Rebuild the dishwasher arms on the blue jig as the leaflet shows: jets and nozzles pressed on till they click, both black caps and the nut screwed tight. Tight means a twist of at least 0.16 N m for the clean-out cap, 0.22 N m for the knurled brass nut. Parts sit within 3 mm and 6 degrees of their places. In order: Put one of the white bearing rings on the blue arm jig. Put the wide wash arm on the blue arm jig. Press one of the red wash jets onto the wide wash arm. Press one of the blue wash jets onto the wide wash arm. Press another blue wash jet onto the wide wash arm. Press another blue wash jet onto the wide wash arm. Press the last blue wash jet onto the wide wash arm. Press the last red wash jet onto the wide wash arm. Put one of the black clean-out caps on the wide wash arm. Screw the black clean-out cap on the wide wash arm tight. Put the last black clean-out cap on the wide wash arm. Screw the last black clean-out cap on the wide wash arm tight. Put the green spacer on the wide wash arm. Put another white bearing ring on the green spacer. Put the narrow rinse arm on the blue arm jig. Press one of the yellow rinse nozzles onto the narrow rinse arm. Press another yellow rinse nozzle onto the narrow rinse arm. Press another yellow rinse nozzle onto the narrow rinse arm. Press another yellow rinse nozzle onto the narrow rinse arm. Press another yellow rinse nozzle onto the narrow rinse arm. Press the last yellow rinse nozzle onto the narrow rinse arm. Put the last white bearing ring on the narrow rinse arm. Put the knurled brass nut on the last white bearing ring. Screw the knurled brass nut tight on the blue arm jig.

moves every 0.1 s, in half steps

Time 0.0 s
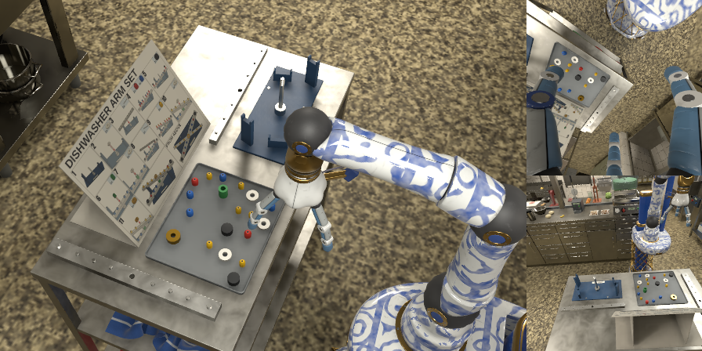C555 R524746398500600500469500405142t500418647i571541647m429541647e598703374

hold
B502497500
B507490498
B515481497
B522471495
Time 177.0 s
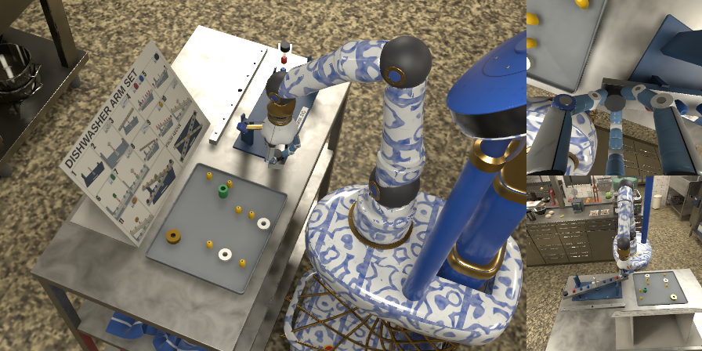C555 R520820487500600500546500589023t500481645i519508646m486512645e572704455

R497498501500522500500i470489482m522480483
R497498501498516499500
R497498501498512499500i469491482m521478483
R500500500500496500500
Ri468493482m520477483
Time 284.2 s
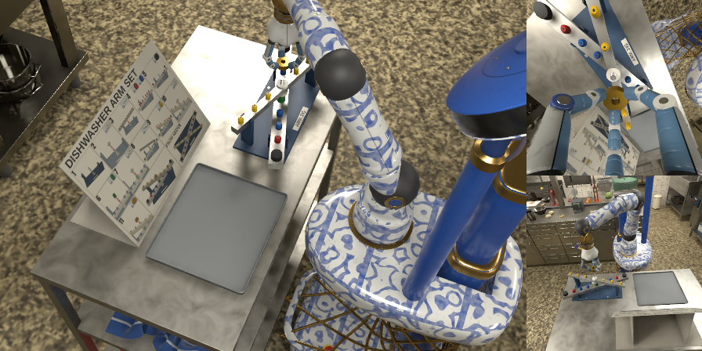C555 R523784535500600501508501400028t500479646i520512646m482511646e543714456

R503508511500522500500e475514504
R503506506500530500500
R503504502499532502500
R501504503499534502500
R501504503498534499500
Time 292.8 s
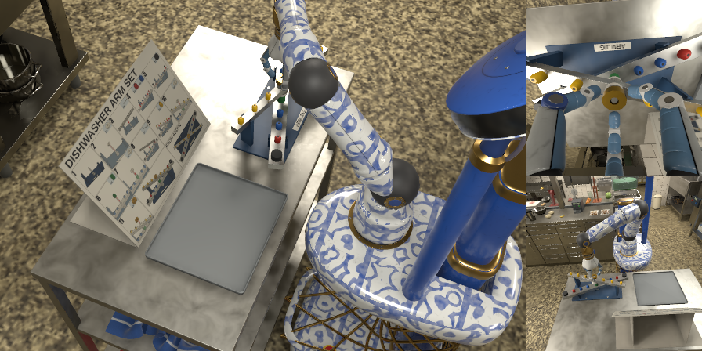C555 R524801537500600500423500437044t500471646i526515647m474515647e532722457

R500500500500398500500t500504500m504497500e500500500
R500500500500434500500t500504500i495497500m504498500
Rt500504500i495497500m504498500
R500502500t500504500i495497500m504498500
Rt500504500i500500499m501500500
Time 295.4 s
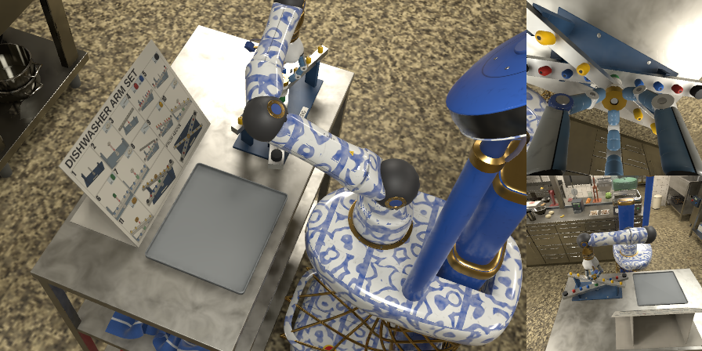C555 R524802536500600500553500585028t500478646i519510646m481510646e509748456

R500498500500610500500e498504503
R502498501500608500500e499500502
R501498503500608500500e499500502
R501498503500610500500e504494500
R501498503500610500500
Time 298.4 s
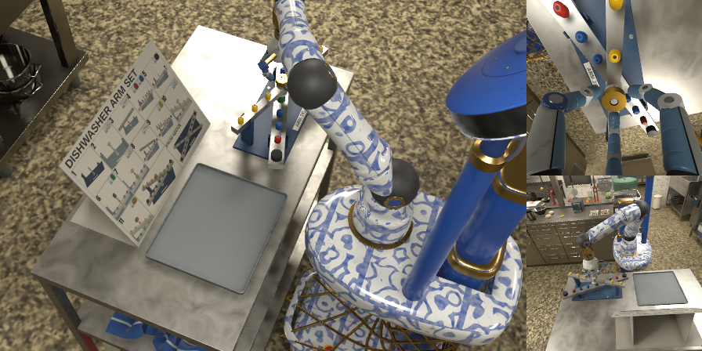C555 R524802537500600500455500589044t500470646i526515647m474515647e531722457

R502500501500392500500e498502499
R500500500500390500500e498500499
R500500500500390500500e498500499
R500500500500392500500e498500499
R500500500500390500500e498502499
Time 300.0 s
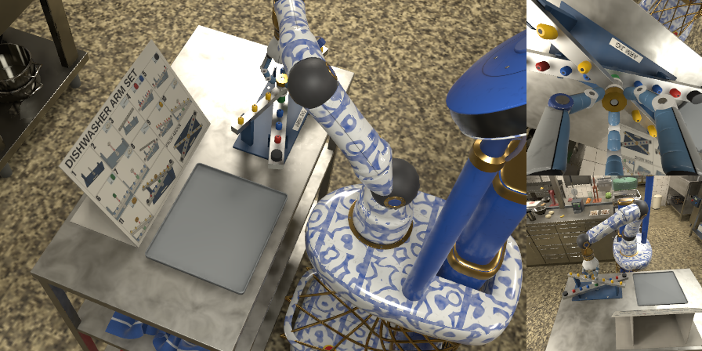C555 R524802537500600499462499408031t500477646i520512647m479512647e531722457

R500500500500508500500t500521489i472484482m527485483
R500500500500544500500i473484483m526486485e481516493
R500500500500584500500t500519491
R500500500500604500500
R502500501500608500500
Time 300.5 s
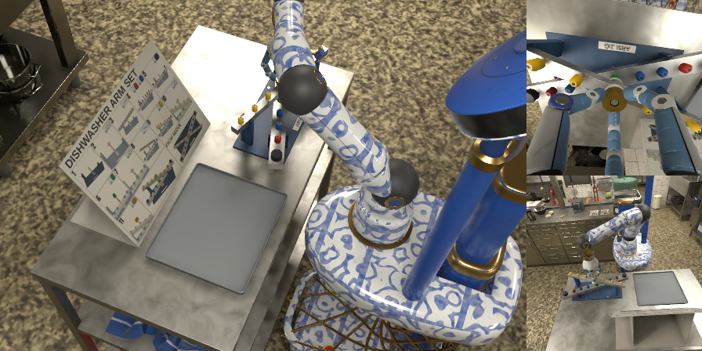C555 R524803537500600500422500438028t500478645i519511646m481511646e526726456

R502500501500610500500e459538495
R500498500500610500500
R500498500500610500500
R502500501500608500500e468542500
R502500501500610500500
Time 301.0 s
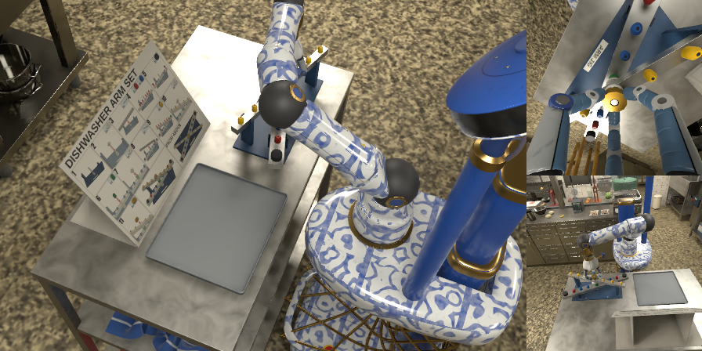C555 R524803537500600500403500523028t500478646i519510646m481511646e516736455

R500498500500610500500
R500498500499610502500e474540505
R500500500499608502500
R500500500500610500500
R500498500500608500500
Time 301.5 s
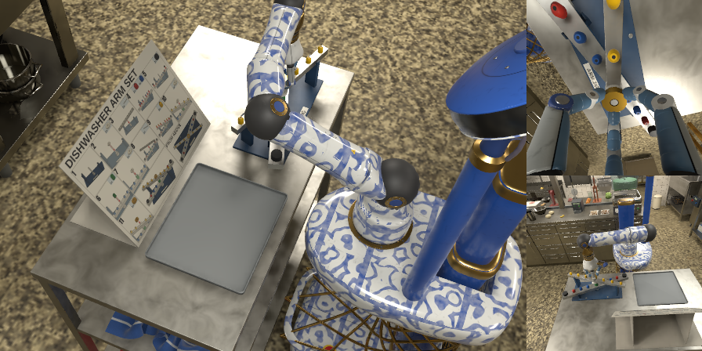C555 R524803537500600500476500597028t500478646i519510646m481511646e510746456

R500498500500608500500i472486483m524487486e493516505
R502498501500610500500
R502498501500610500500e501500503
R500498500499610502500e504490500
R500498500499610502500e503494499
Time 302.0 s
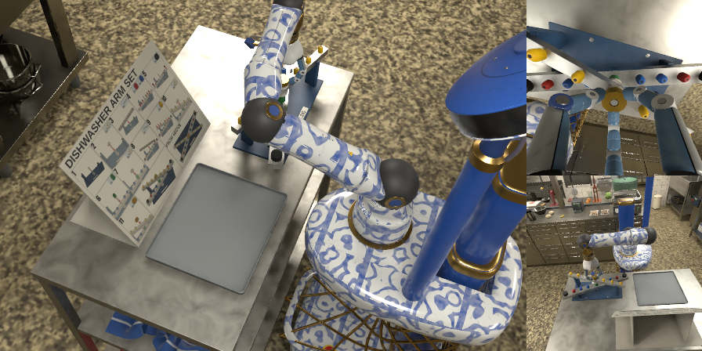C555 R524803537500600500562500579028t500478646i519511646m480510646e509748456

R500498500500608500500e502498501
R502498501500608500500e499502502
R502498501500610500500e499500502
R501498503500610500500e499502502
R502498501500610500500e504494500
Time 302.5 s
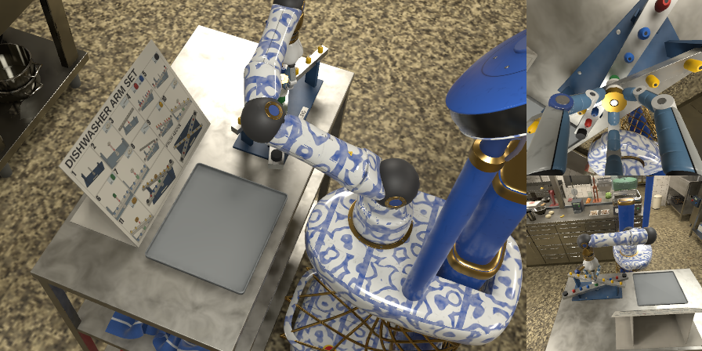C555 R524803537500600500598500481028t500478646i518511646m480510646e509749456

R502498501500610500500
R502498501500610500500t500515493i479489489m520491490e502498501
R500498500500610500500t500505498i493496497m507497497
R502498501499602502500t500499500i501500500m499500500e498504503
R502498501500564500500t500499500i501501500m499500500e503494502
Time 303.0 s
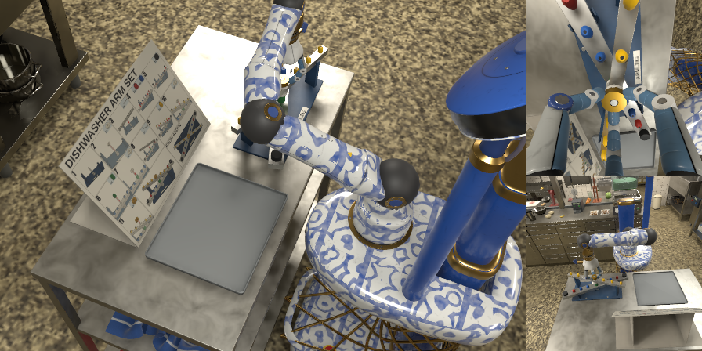C555 R524803537500600500539500408031t500477646i520511647m479511646e508750457

R502498501500518500500t500498500i501501500m499500500
R500498500500460500500t500498500i501501500m499500500
R500500500500416500500t500495500i505503500m497502500
R500500500500394500500m496503499
R500500500500390500500m497503500
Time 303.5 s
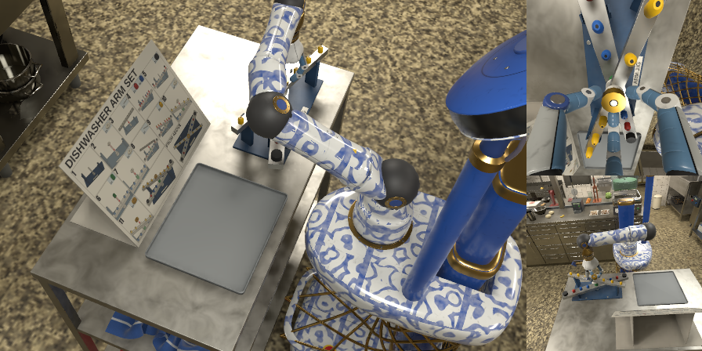C555 R524803537500600499572500430040t500471646i524514647m475513646e512743456

R500500500500390500500i502501500
R500498500502390501500m500501500
R501498498502390501500e521470496
R501500498501392498500
R498500499501392498500
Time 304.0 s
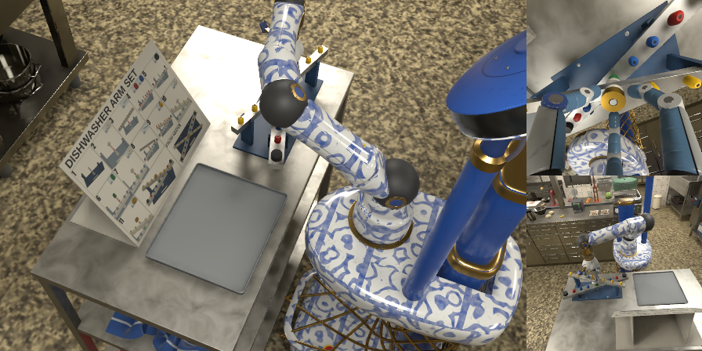C555 R524803537500600499597500523044t500470646i526515647m474515646e519734455

R500500500500392500500
R500500500500392500500
R500500500500390500500
R500500500500390500500
R500498500499392502500
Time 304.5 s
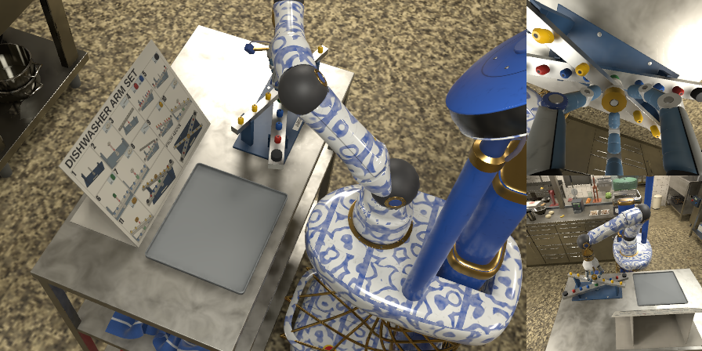C555 R524803537501600500533500594044t500470646i526515647m474515646e528725456

R500498500502392501500e520484505
R500500500502392501500e504496500
R500500500500392500500e497502501
R500500500500392500500e499502502
R500500500500390500500e500502500
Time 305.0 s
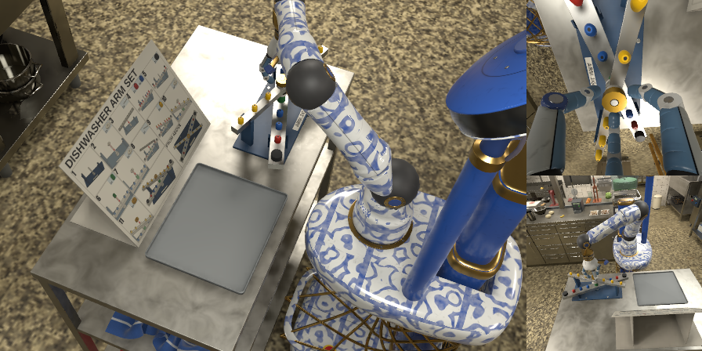C555 R524803537500600500439500579044t500470646i526515647m474515646e531722457

R500500500500392500500e500500500
R500500500500392500500e497500501
R500500500500392500500e498500499
R500500500501390498500e498502499
R502500501503392499500e498502499
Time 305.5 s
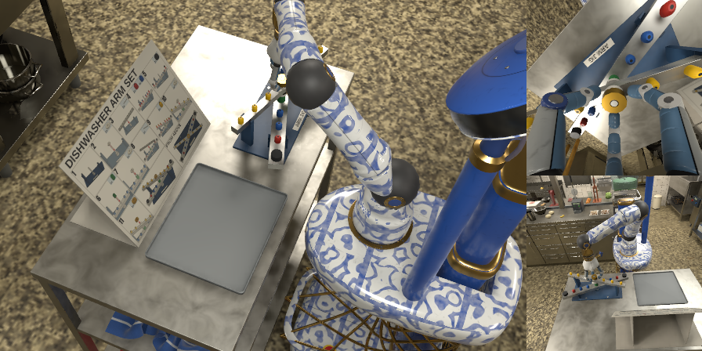C555 R524803537500600499400500491044t500470646i526515647m474515646e530722457

R500500500502392501500e498500499
R500500500500392500500t500502501i497498500m502499501e500500500
R500500500500390500500t500504501i495497500m504498501e499502502
R500500500500398500500t500504500m504498500e500502500
R500500500500436500500t500506500i495497500m505497500
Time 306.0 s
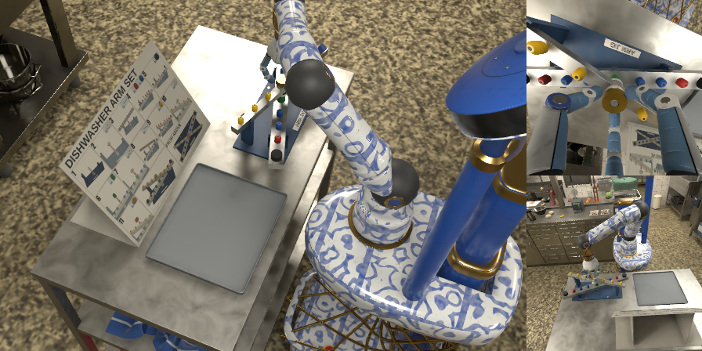C555 R524803537500600499453499412036t500474647i522513647m477513647e530723457

R500502500t500506500i495497500m505497500
Rt500505500i495497500m505497500
R500500500500500500500t500504498i494496497m506496497
Rt500512494i484490491m516491491
R500502500t500520490i475485484m525486484
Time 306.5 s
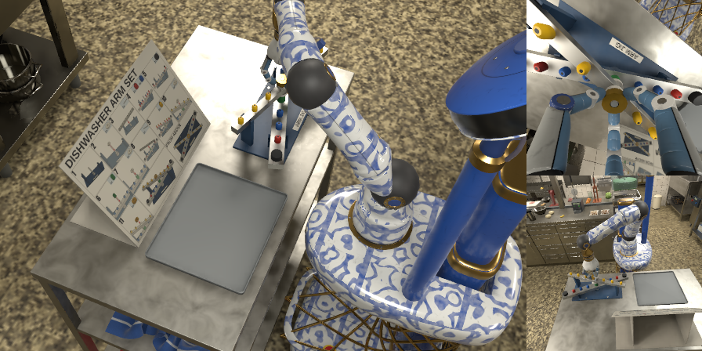C555 R524804537500600499462499408029t500478646i519511647m480511646e531722457

Rt500521489i473484482m527485483
hold
R500498500500524500500t500522489i472483482m528485483
R500498500500566500500i472483481m529485482
R500500500500598500500e460532488
R500498500500608500500
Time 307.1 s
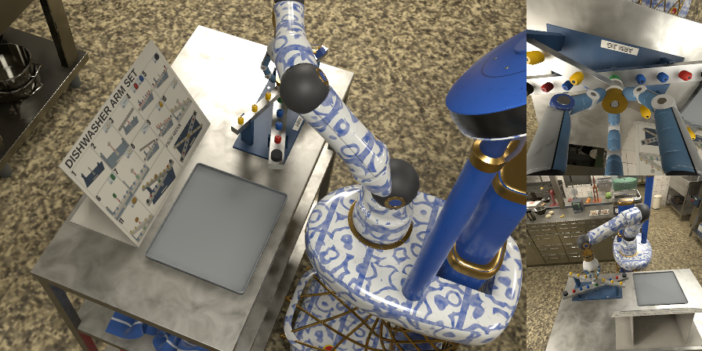C555 R524804537500600500428500430028t500479646i519511646m481511646e526726456

R500498500500610500500
R502500501500610500500
R500498500500610500500e464540498
R500498500500610500500
R500498500500608500500
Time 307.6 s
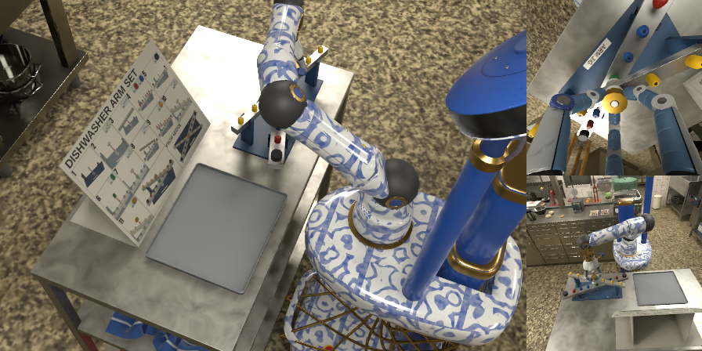C555 R524804537500600500403500523028t500478646i520510646m481511646e517736455

R500498500499610502500e470540503
R500498500499610502500
R500498500500608500500
R500498500500610500500t500523488i470485480m527485483e478540506
R500498500500610500500
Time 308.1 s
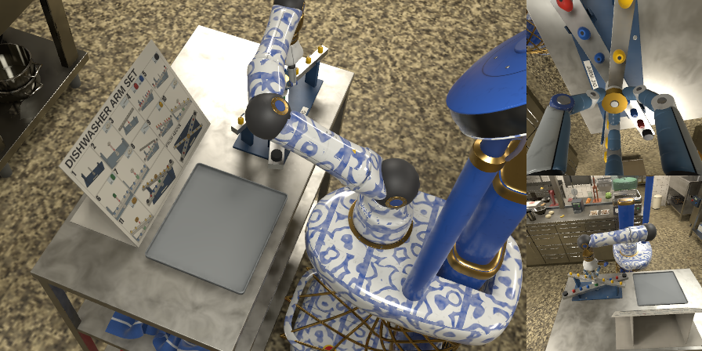C555 R524804537500600500467500594028t500478646i519510646m481511646e510746456

R500498500500610500500e491518504
R501498503500610500500
R501498503499610502500e501500503
R499498502500608500500e502498501
R502498501500608500500e504492498
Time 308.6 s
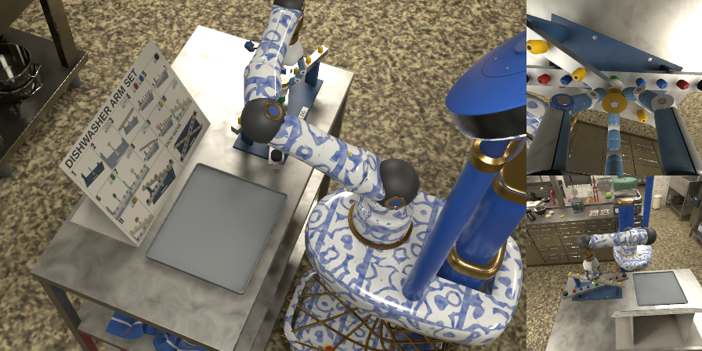C555 R524804536500600500562500579028t500478646i519511646m481510646e509749456

R502498501500608500500
R502498501500610500500e502496501
R501498503500610500500
R502498501500610500500e503496499
R502498501500610500500i471484481m528487483e504492498
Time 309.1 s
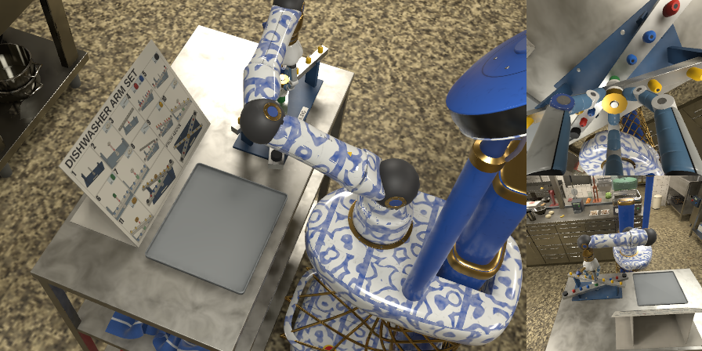C555 R524804536500600499600500491028t500479646i519511646m481510646e508750456

R502498501500608500500e503494499
R502498501500608500500e500500500
R502498501500610500500t500512495i484491492m515492493e500502500
R502498501500608500500t500499500i499500500m500499500
R502498501500586500500i501500500m499500500
